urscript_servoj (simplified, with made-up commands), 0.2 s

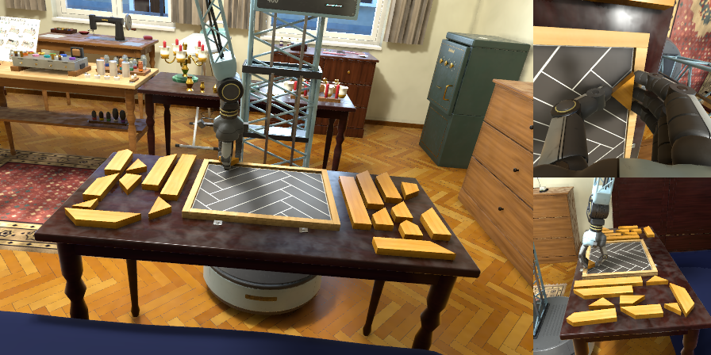R joints 31 78 5 121 48 -14 104, 369 -163 48, -21 0 -98, -98 0 21, 32, tips 0 -29 175, 30 25 178, 0 26 178, -30 26 178. Torso joints 829. Camera 1653 -26 612, -90 0 -43, -4 100 8
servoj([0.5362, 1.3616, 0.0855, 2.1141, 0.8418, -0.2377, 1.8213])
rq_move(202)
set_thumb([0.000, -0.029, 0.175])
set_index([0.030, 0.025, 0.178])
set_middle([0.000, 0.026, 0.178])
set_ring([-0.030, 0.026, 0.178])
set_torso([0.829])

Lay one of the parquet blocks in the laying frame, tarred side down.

servoj([0.5491, 1.3779, 0.0923, 2.1050, 0.8312, -0.2508, 1.8203])
set_thumb([0.000, -0.030, 0.175])
set_index([0.030, 0.026, 0.178])
set_middle([0.000, 0.027, 0.178])
set_ring([-0.030, 0.027, 0.178])
